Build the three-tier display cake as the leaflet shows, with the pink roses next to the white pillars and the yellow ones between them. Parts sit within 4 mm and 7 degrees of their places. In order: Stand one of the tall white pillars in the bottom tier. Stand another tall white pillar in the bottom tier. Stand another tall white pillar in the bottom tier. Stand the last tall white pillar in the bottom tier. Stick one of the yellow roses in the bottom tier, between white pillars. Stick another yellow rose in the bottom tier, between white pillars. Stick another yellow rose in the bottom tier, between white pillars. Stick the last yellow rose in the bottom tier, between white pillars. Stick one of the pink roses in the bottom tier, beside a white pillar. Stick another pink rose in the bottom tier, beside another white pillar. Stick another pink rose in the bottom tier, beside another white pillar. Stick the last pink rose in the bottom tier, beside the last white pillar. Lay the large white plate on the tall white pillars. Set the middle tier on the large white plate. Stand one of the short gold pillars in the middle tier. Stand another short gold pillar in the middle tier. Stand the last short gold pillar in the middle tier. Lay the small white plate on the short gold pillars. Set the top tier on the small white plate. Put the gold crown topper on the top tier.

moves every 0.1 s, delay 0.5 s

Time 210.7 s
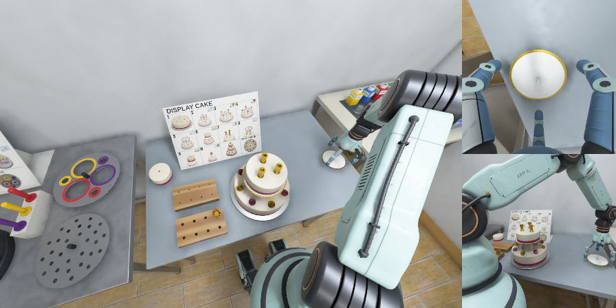C555 R630678367500600500408500539131t500426646i564537647m436537647e591558315

R500510500t500505500i496498500m504498500
R500506500
Rt500504500i496498500
Rt500502500i496498500m503498500
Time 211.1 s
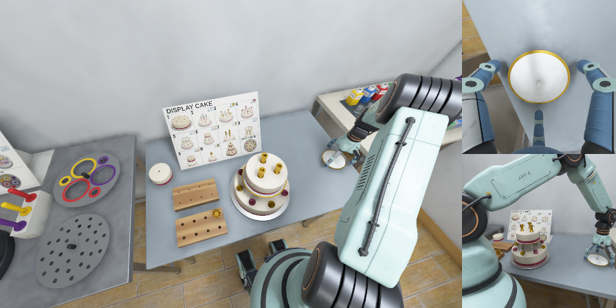C555 R630682368500600500408500539131t500426646i564537647m436537647e592560316

Rt500502500i496498500m503498500
Rt500502500i496498500m503498500
Rt500503500i496497500m504498500
Rt500503500i496497500
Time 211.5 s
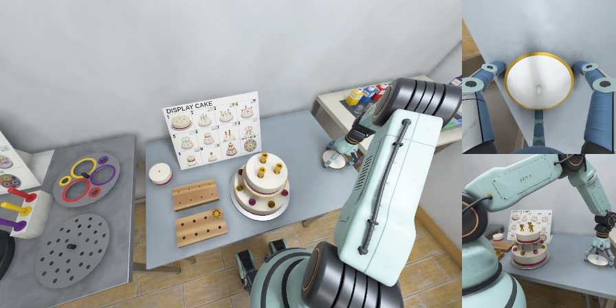C555 R630686368500600500408500539123t500431647i560535647m440535647e593563317

Rt500503500i496497500m504498500
Rt500501500
Rt500506501i490494501m510495501
Rt500513501i483491501m517491501
R500494500t500515501i481490500m519489500
R499486500500500501500
R496477499499500505500
